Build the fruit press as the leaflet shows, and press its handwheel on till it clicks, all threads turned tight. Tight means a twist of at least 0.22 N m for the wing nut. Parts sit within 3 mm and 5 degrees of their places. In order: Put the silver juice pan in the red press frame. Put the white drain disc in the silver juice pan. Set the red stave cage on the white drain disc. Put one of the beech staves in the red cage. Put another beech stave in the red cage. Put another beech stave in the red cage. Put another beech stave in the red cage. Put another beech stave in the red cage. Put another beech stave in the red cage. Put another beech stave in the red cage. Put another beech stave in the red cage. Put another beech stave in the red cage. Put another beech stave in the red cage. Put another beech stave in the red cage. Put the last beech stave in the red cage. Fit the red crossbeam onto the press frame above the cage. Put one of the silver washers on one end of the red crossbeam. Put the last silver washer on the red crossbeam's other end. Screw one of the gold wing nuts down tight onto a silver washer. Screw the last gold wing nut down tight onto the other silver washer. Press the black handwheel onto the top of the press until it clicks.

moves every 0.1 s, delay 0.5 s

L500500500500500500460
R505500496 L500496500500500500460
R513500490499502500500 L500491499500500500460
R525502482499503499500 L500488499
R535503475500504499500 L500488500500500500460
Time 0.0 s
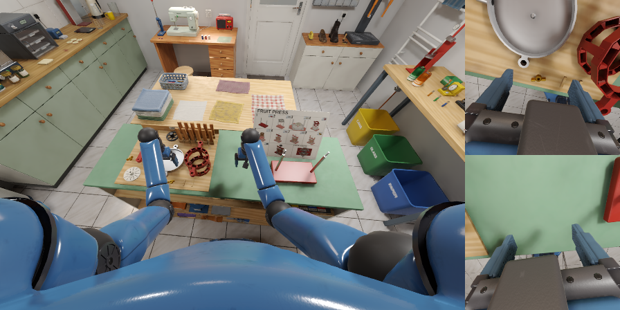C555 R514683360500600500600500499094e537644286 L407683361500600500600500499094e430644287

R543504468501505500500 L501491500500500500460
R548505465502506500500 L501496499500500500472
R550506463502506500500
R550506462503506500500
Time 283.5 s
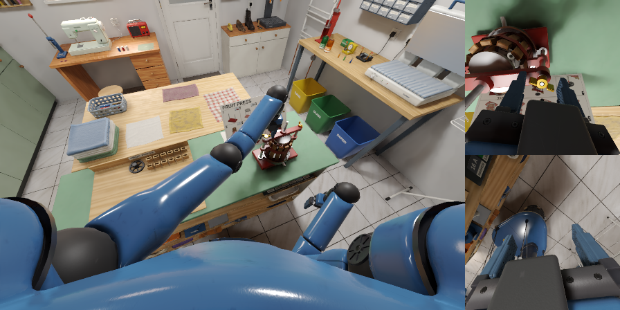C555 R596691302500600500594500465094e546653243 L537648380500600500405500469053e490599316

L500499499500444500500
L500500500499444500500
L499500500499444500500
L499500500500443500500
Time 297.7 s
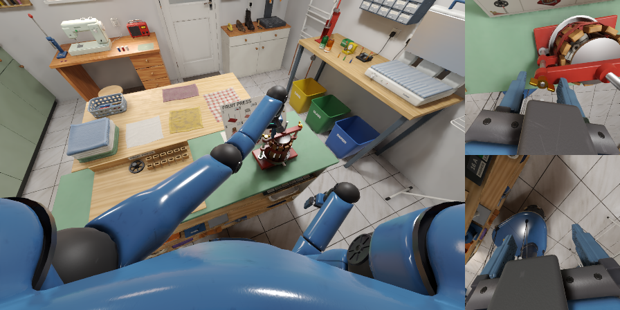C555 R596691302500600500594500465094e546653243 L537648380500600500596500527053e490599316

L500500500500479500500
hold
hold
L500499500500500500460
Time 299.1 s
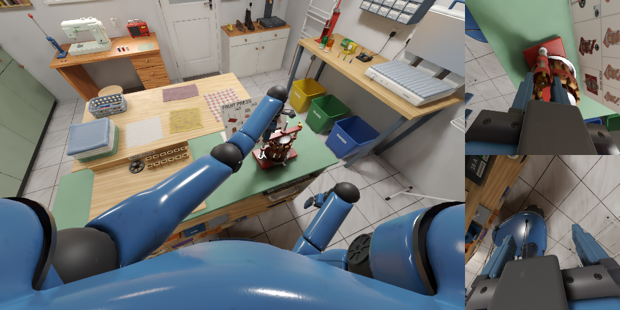C555 R596691302500600500594500465094e546653243 L537649380500600500515501599018e490599316

L500500500501523500500
L500500500501544500500
L500500500500555500500
L500500500500557500500
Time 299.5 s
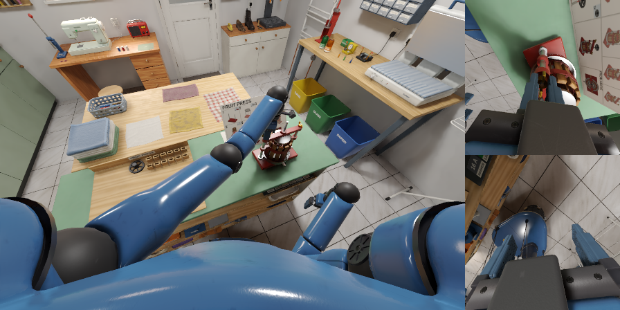C555 R596691302500600500594500465094e546653243 L537649380500600500515500599017e491599316

L500500500500557500500
L500500500500556500500
L500500500500556500500
L500500500500557500500
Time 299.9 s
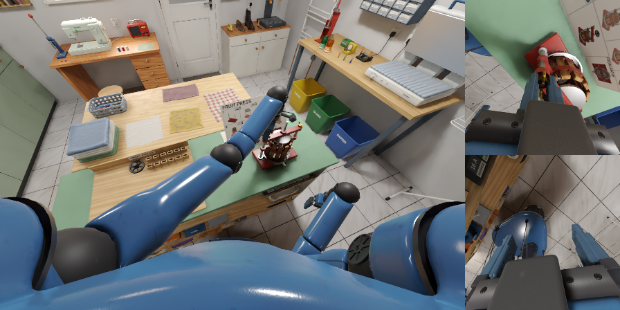C555 R596691302500600500594500465094e546653243 L537649380500600500557500583017e490599316

L500500500500557500500
L500500500500557500500
L500500500500557500500
L500500500500557500500
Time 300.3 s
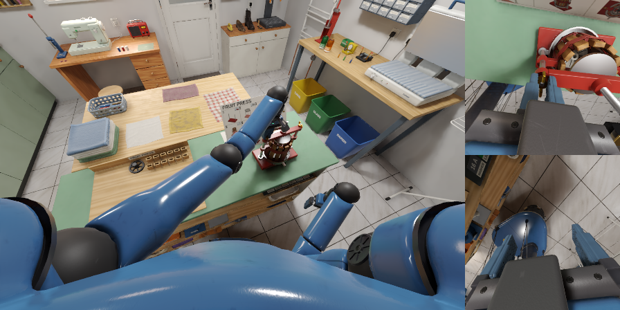C555 R596691302500600500594500465094e546653243 L537649380500600500599500512017e490599316

L500500500500556500500
L500500500500557500500
L500500500500557500500
L499500500500556500500
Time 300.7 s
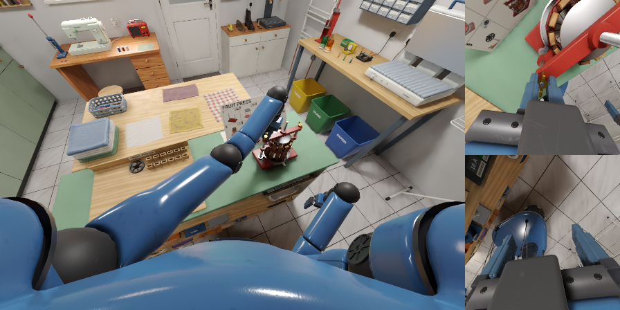C555 R596691302500600500594500465094e546653243 L537649380500600500573500432017e490599316

L499500500500556500500
L500500500500556500500
L500500500500557500500
L500500500500557500500
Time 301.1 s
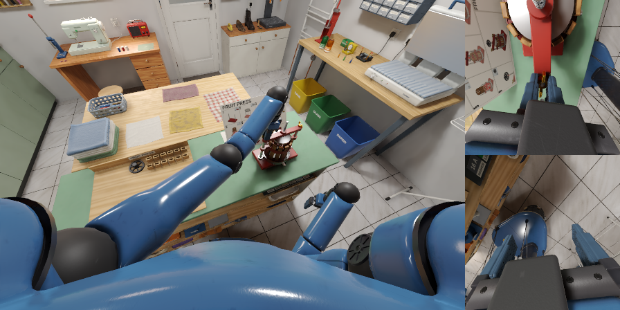C555 R596691302500600500594500465094e546653243 L537649380500600500497500400017e490599316

L500500500500557500500
L500500500500553500536
L500500500500533500500
hold
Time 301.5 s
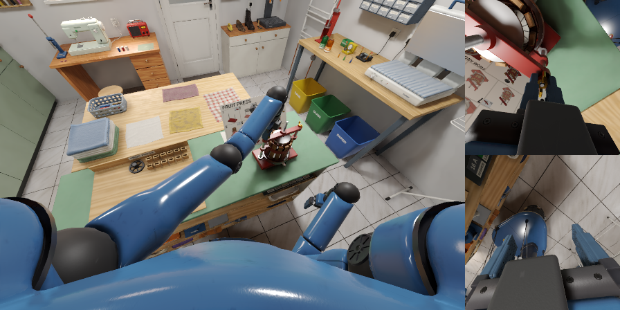C555 R596691302500600500594500465094e546653243 L537649380500600500423500437017e490599316

L500499500500502500500
hold
hold
L500500500500496500500
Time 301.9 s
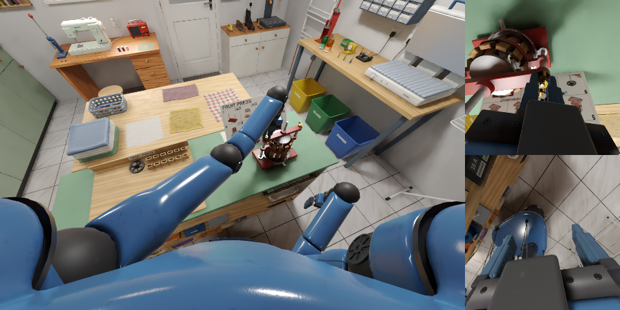C555 R596691302500600500594500465094e546653243 L537649380500600500401500510019e490599316

L500500500500476500500
L499500500500455500500
L499500499500445500500
L500500499500443500500
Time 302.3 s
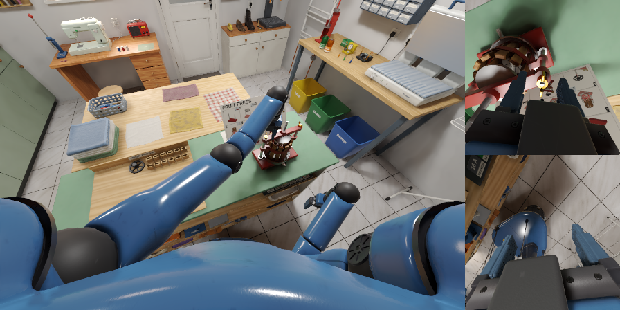C555 R596691302500600500594500465094e546653243 L537649380500600500401500515053e490599316

L500499500500443500500
L500499500500444500500
L500500500500444500500
L500500499500443500500
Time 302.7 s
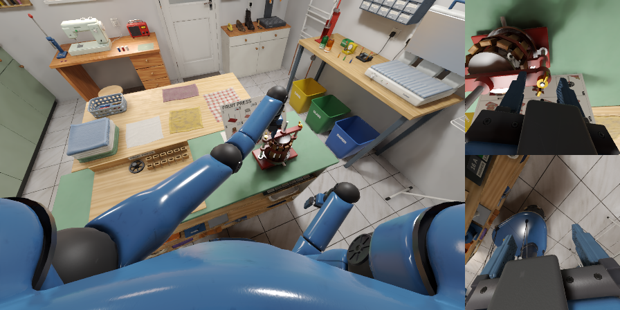C555 R596691302500600500594500465094e546653243 L537649380500600500405500470053e490599316

L500500499500443500500
L500500500500443500500
L500500500500444500500
L500499500500444500500
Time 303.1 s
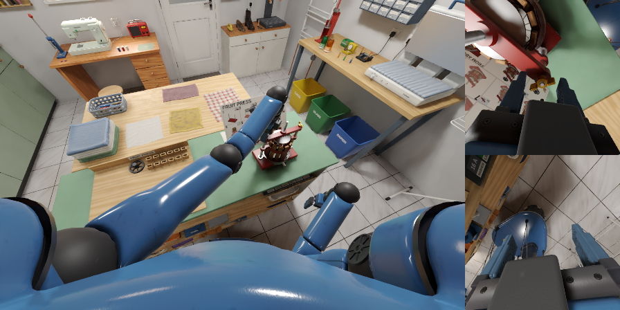C555 R596691302500600500594500465094e546653243 L537649380500600500460500408053e490599316

L500499500500443500500
L500500500500443500500
L500500500500444499500
L500499500500444499500
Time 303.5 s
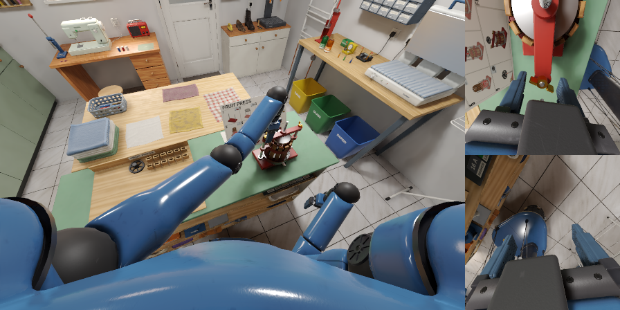C555 R596691302500600500594500465094e546653243 L537649380500600500544500410053e490600316

L499500499500443500500
L499500499500443500500
L500500500500444500500
L500499500500444500500
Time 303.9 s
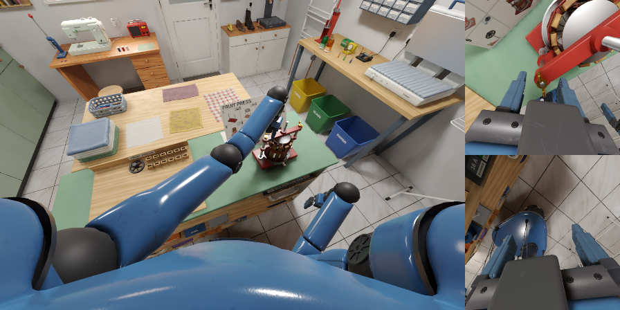C555 R596691302500600500594500465094e546653243 L537649380500600500597500474053e490599316

L500499500500444500500
L500500500500447499500
L500500500500467499500
L500500500500489500500
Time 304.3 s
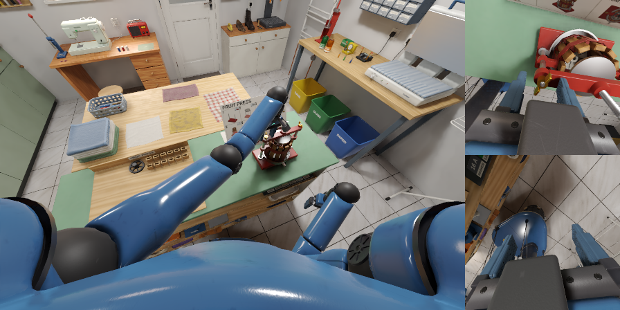C555 R596691302500600500594500465094e546653243 L537649380500600500583500556053e490600316

hold
L500499499500500500500
hold
hold
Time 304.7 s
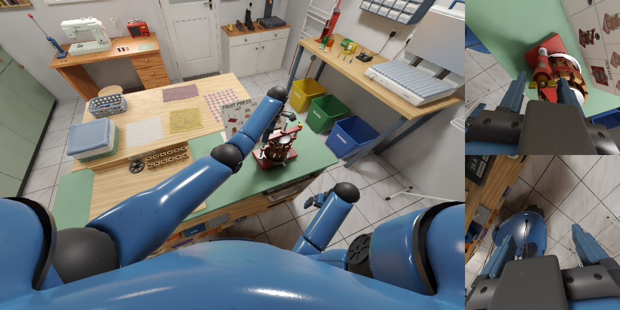C555 R596691302500600500594500465094e546653243 L537649380500600500519500598053e490600316

L500500500500500500460
L500500500500500500460
L500500500500500500460
hold
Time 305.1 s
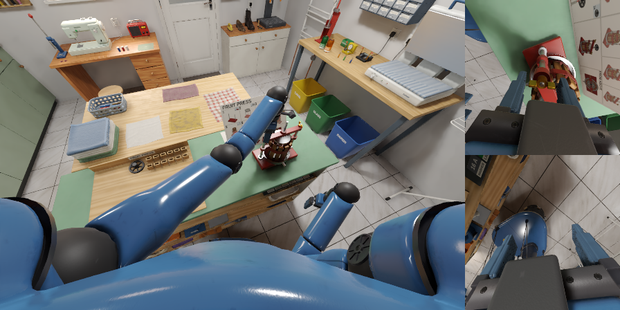C555 R596691302500600500594500465094e546653243 L537649380500600500514500599053e490600316

hold
L500499500500500500460
L500499500500504500490
L500499500500524500490
L500500500500545500490
L500500500500555500500
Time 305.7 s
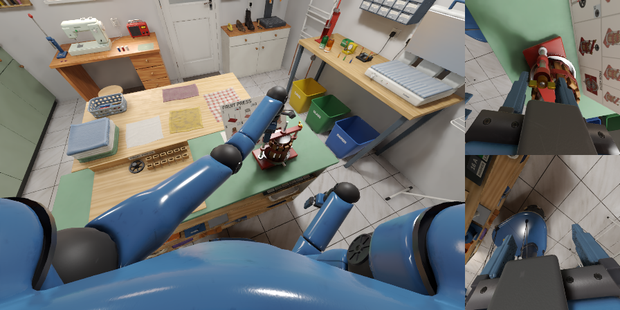C555 R596691302500600500594500465094e546653243 L537649380500600500514500599041e490599316

L500500500500556500500
L500500500500556500500
L500500500500556500500
L500500500500557500500
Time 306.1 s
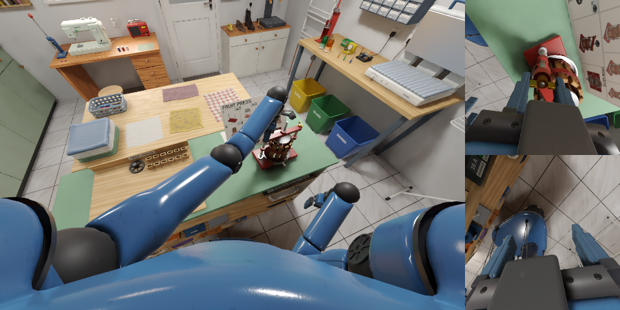C555 R596691302500600500594500465094e546653243 L537649380500600500539500592041e490599316

L500500500500557500500
L500500500500557500500
L500500500500557500500
L500500500500556500500
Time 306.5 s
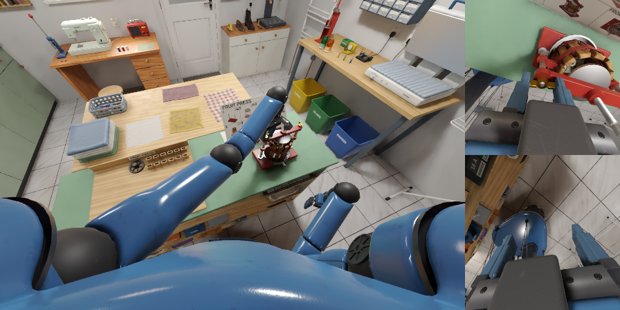C555 R596691302500600500594500465094e546653243 L537649380500600500591500542041e490599316

L500500500500556500500
L500500500500557500500
L500500500500557500500
L500500500500556500500
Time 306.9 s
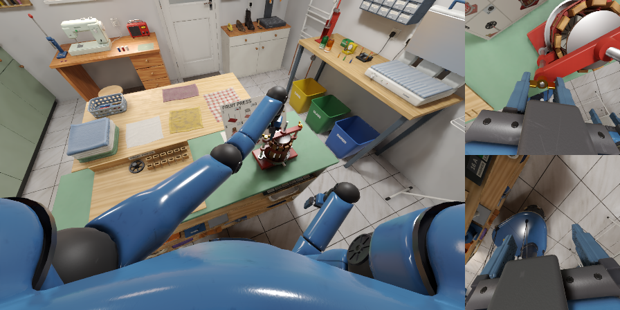C555 R596691302500600500594500465094e546653243 L537649380500600500586500449041e490599316

L500500500500557500500
L500500500500557500500
L500500500500557500500
L500500500500556500500
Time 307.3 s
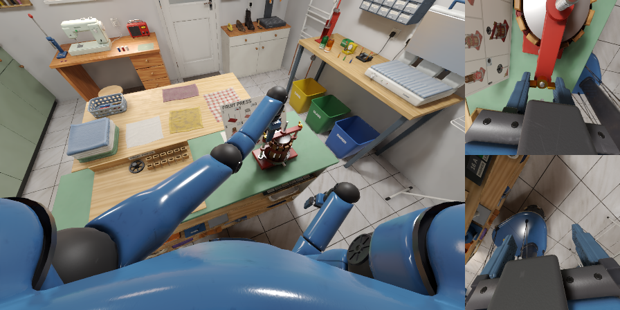C555 R596691302500600500594500465094e546653243 L537649380500600500518500402041e490599316

L500500500500556500500
L500500500500557500500
L500500500500553500512
L500500500500533500500
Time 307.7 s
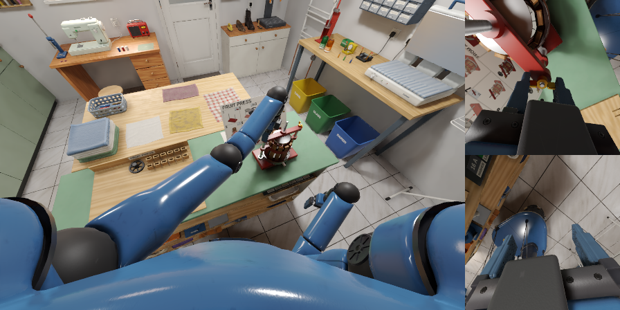C555 R596691302500600500594500465094e546653243 L537649380500600500438500422041e491599316

L500499500500512500500
hold
hold
hold
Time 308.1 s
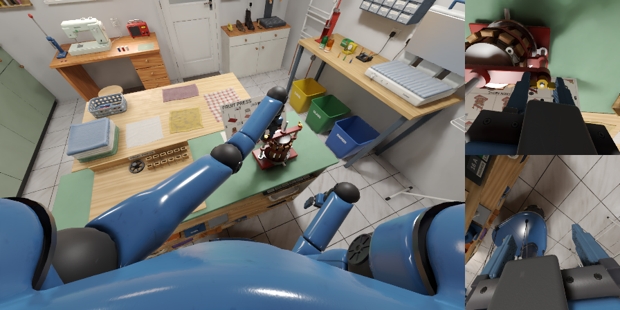C555 R596691302500600500594500465094e546653243 L537649380500600500400500495041e491599316

L499500499500496500500
L500500500500478500500
L500500500500459500500
L500500500500450500500
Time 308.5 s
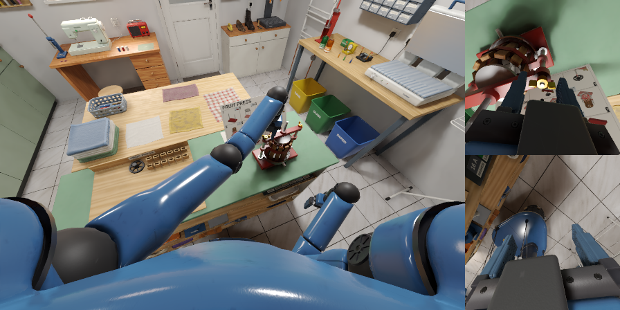C555 R596691302500600500594500465094e546653243 L537649380500600500401500515053e490599316

L500500500500448500500
L500499500500448500500
L500499499500449500500
L500500499500448500500
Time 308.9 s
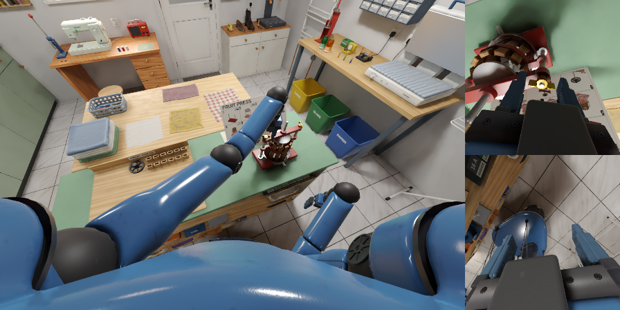C555 R596691302500600500594500465094e546653243 L537649380500600500400500492053e491599316

L500500500500448500500
L500500500500448500500
L499499500500448500500
L499500500500448500500
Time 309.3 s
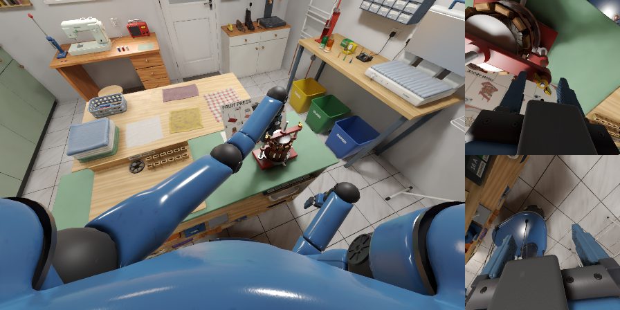C555 R596691302500600500594500465094e546653243 L537649380500600500435500424053e490599316

L500500500500448500500
L500500499500449500500
L500499499500449500500
L500500500500448500500
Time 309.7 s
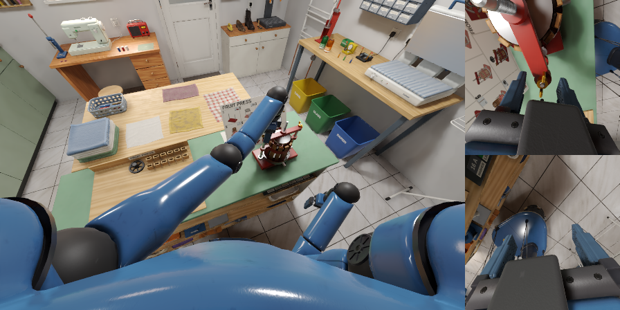C555 R596691302500600500594500465094e546653243 L537649380500600500508500400053e490599316

L500499500500451500500
L500499500500470500500
hold
hold
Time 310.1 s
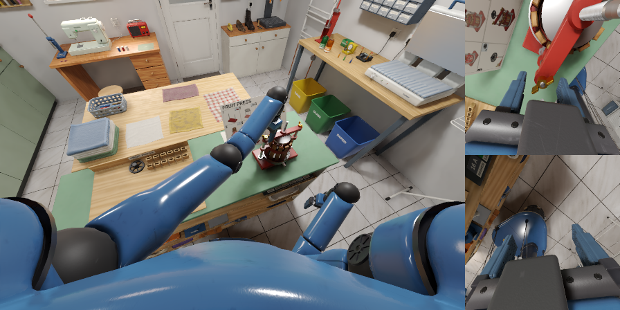C555 R596691302500600500594500465094e546653243 L537649380500600500576500435053e490599316

L500500500500500500500
hold
L500500499500500500460
L500500499500500500460
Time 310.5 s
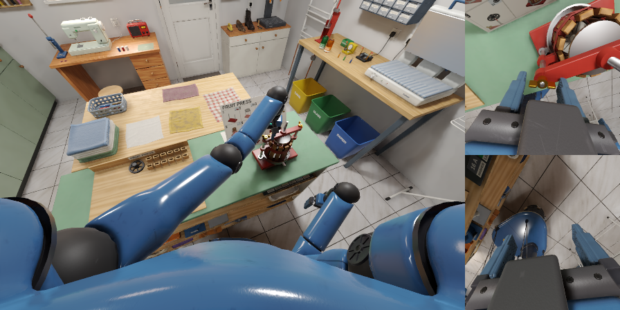C555 R596691302500600500594500465094e546653243 L537649380500600500599500485053e490599316

L500500500500500500460
L500499500500500500460
L500499500500503500490
L500499500500517500490
L500499500500533499490
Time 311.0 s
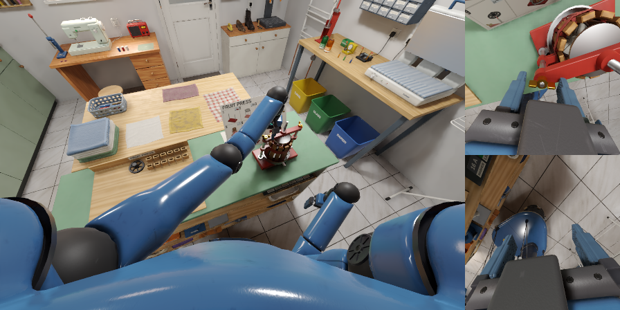C555 R596691302500600500594500465094e546653243 L537649380500600500599500486044e490599316

L500499500500540499500
L500499500500541500500
L500500500500541500500
L500500500500541499500
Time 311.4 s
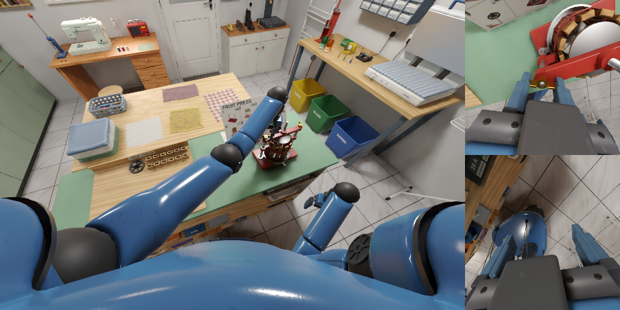C555 R596691302500600500594500465094e546653243 L537649380500600500597500475041e491599316

L500500500500535500500
L500499500500528500500
L500499500500521500500
L500499500500516500500
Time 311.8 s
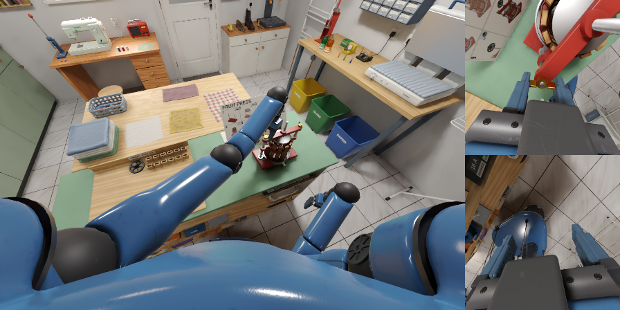C555 R596691302500600500594500465094e546653243 L537649380500600500565500424041e491599316

L500499500500512500500
L500499500500508500500
hold
hold
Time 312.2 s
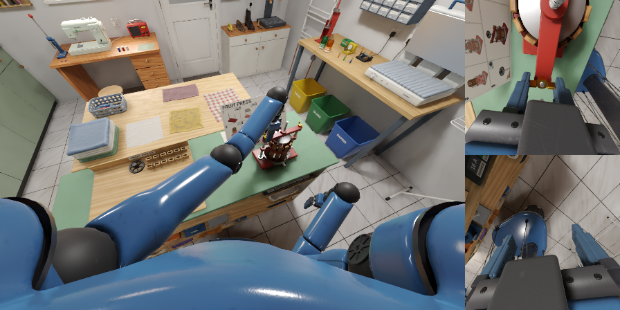C555 R596691302500600500594500465094e546653243 L537649380500600500526500404041e490600316

L500499500500502500500
hold
hold
L500499500500502500513
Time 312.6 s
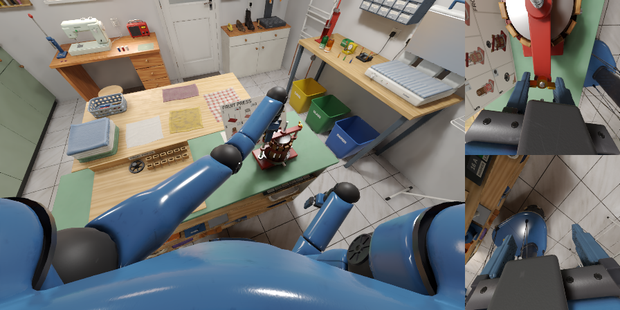C555 R596691302500600500594500465094e546653243 L537649380500600500516500401041e490600316

hold
hold
L500499500500501500500
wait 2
L500495499
L500486499
L496481500
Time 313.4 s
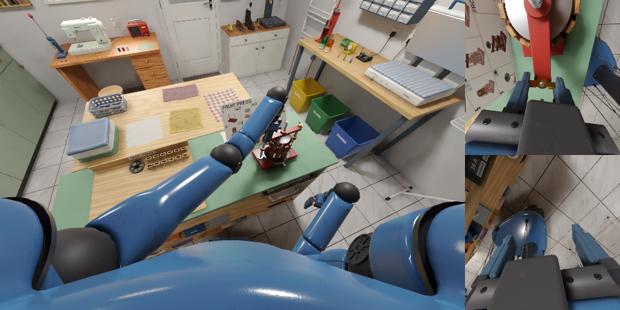C555 R596691302500600500594500465094e546653243 L537649380500600500515500401045e490599316

L490482502499498500500
L479489504498495500500
L466499506496493501500
L454509508495490501500
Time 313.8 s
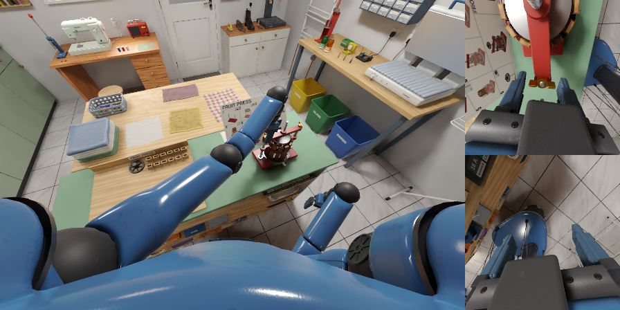C555 R596691302500600500594500465094e546653243 L537647380500600500514500401054e491599316

L446516511494488502500
L442521512494488502497
L441522511495488502500
L442522509496488502500
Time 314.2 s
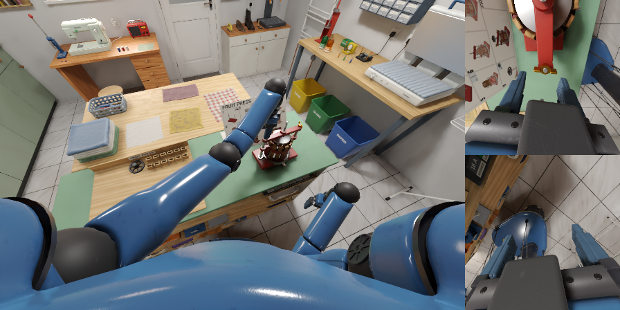C555 R596691302500600500594500465094e545653244 L531641381500600498519498402054e486601318

L442522508496487502500
L441522506496487502500
L440520504497488502500
L440519502497487502497
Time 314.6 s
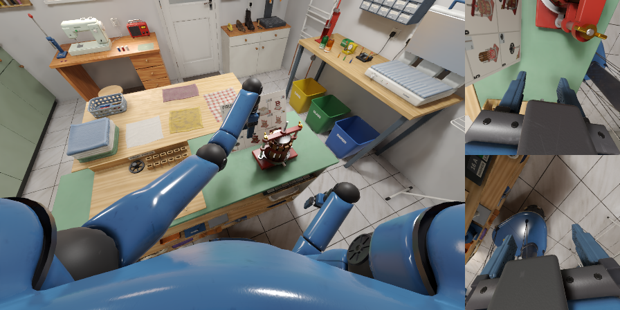C555 R596691302500600500594500465094e546653243 L507649386499599489536490407054e473607321

L440517499497487502500
L439517497497487502500
L440515495497487501500
L440515494498487501497
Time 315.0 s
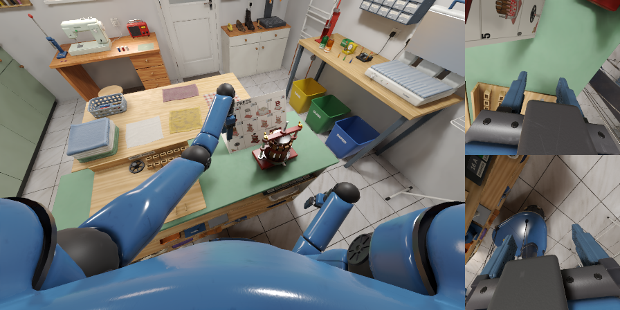C555 R596691302500600500594500465094e546653243 L485657389499599484551487415051e463611323

L439515493499487502500
L439514492499486502500
L440514491500486501500
L439513491501487502500
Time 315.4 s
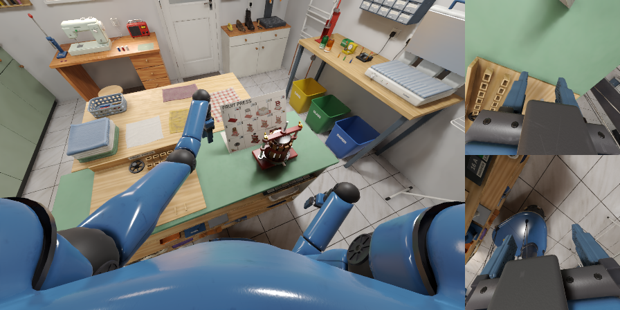C555 R596691302500600500594500465094e546653243 L455666389501598478569484430048e446616322

L439513490502487502500
L440513489503486502497
L440513488503487502500
L440511487504487503500
